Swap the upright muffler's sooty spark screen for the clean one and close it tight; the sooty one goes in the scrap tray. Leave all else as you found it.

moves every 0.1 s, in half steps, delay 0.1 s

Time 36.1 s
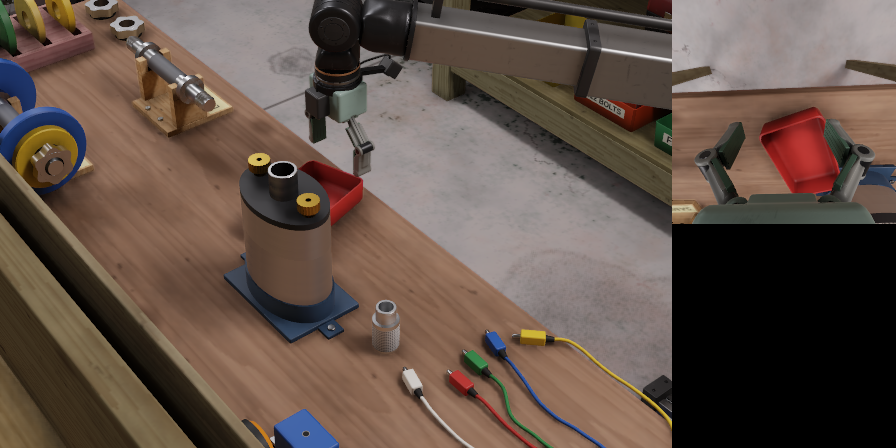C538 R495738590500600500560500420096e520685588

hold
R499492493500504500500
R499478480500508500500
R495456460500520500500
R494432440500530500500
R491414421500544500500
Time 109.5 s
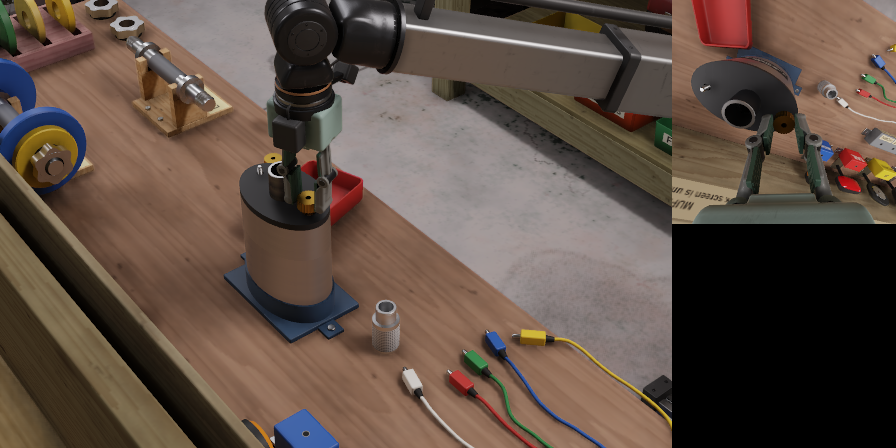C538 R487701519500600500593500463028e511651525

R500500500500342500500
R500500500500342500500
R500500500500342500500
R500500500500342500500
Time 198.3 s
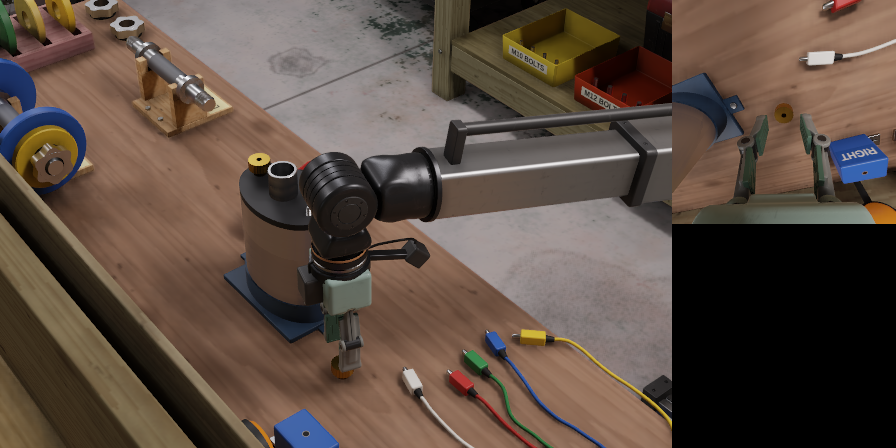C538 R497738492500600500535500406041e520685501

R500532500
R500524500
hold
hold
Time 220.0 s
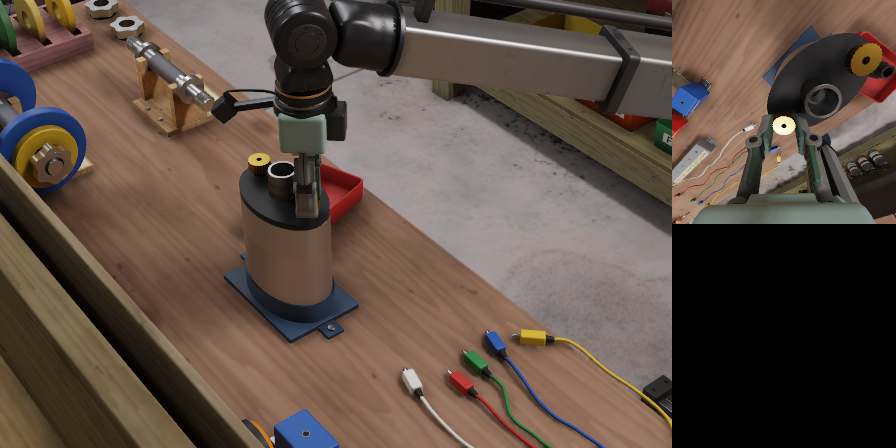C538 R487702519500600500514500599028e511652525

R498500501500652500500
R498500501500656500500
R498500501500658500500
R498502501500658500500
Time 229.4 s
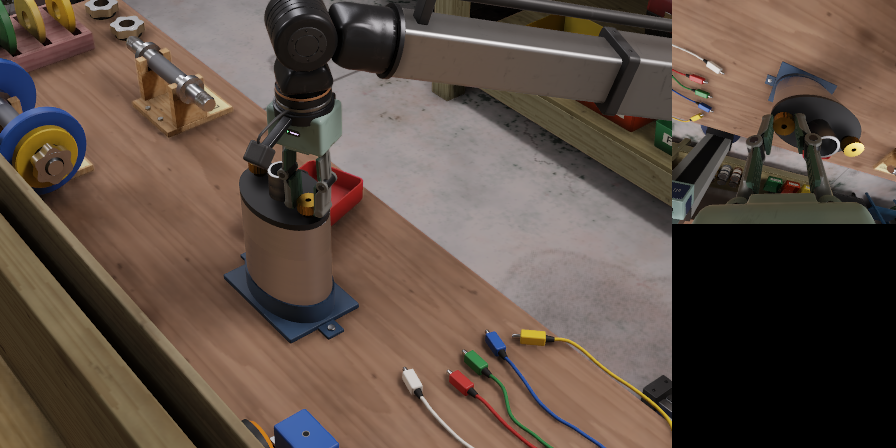C538 R487702519500600500416500554027e511652524

hold
R500500500
hold
hold
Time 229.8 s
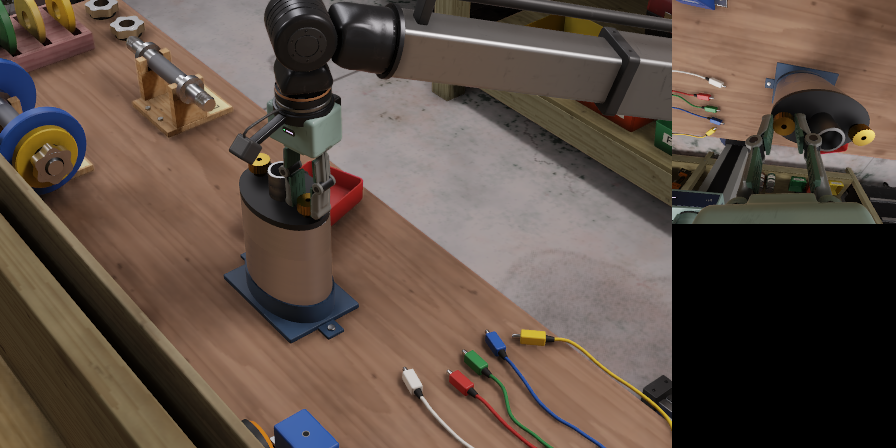C538 R487702519500600500424500565027e511652524

R500500500500504500510
R500500500500504500507
hold
hold
R500494500
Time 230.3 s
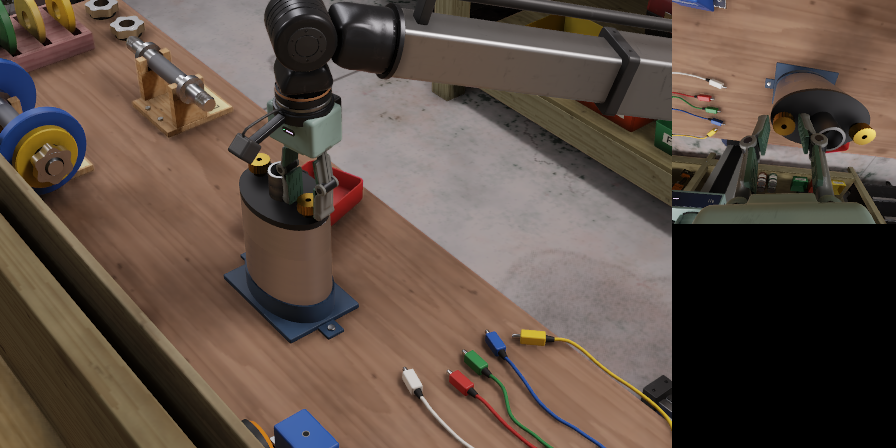C538 R487702519500600500425500566035e511652524

R500478500
R501462502500498500500
R504450502500494500500
R513442502500484500500
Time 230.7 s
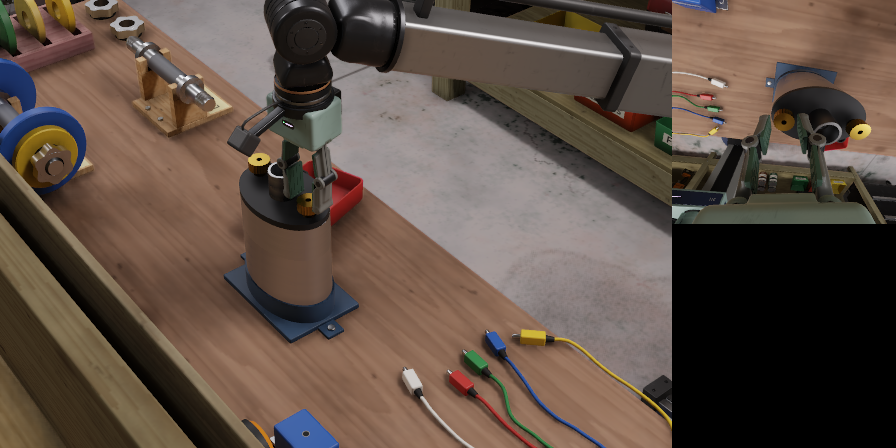C538 R487700519500600500425500566034e511650524

R525432505500464500500
R541426508500446500500
R553422510500432500500
R557428512500432500500
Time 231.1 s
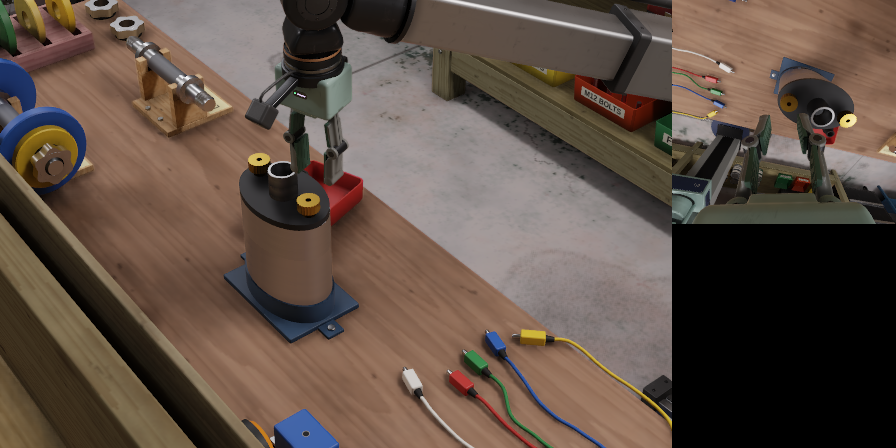C538 R491689520500600500414500551034e513642525

R550446510500446500500
R538466507499464498500
R522484505499480498500
hold
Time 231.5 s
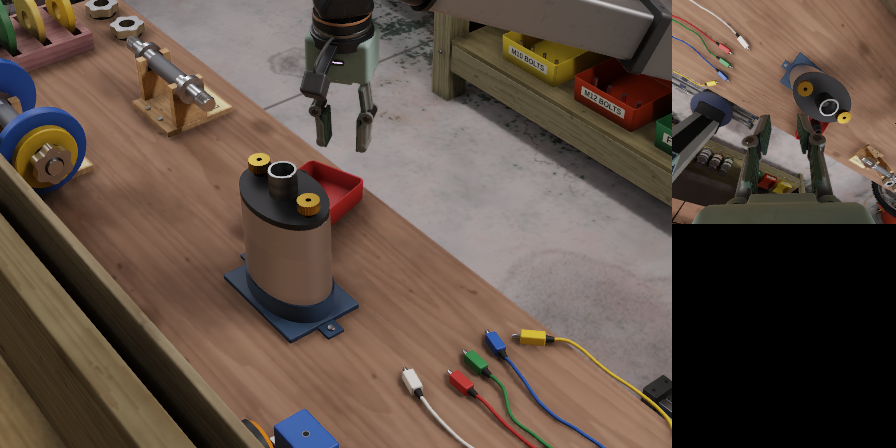C538 R499681521500600500403500525034e521633526

hold
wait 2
R500500500500500500540
R500500500500500500540
R500500500500500500540
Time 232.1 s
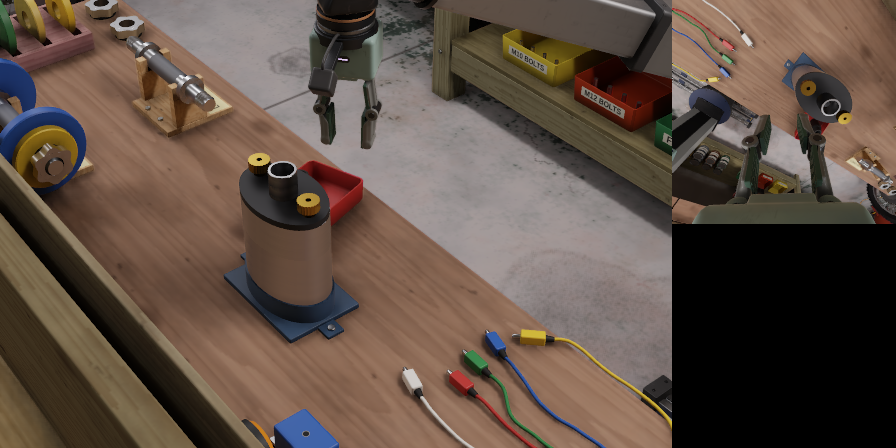C538 R499680522500600500402500522034e522633527

R500500500500500500540
R500500500500500500535
hold
hold
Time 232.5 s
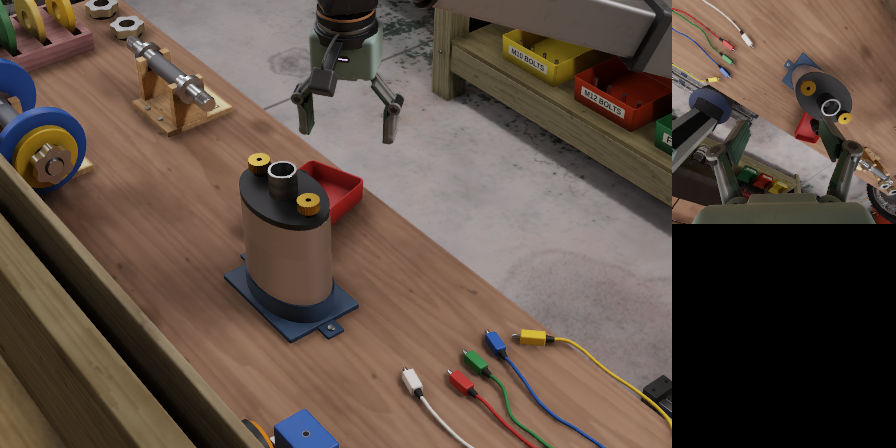C538 R499680522500600500402500522095e522633527

hold
hold
hold
hold
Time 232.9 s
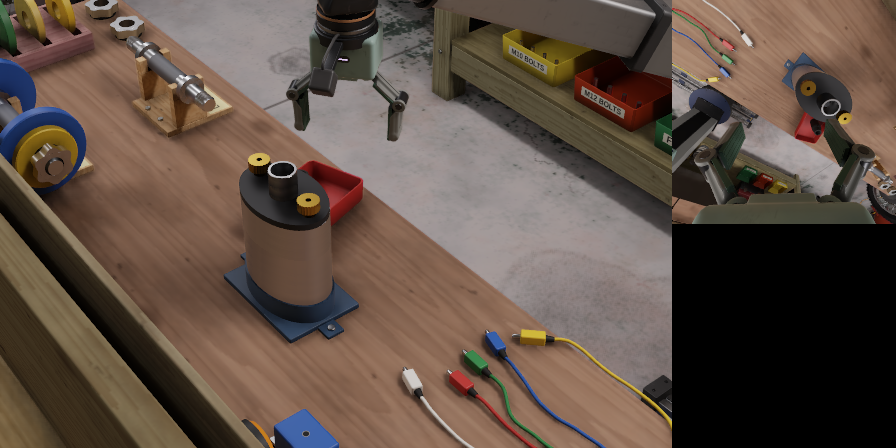C538 R499680522500600500402500522096e522633527

hold
hold
hold
hold
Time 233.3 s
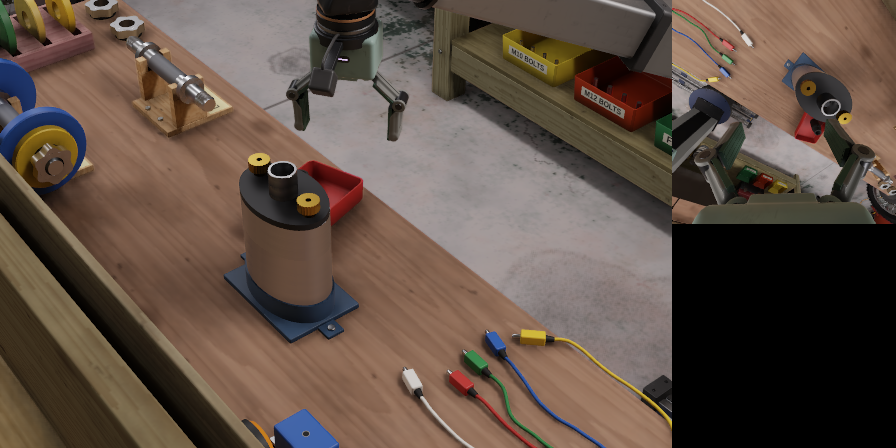C538 R499680522500600500402500522096e522633527

done
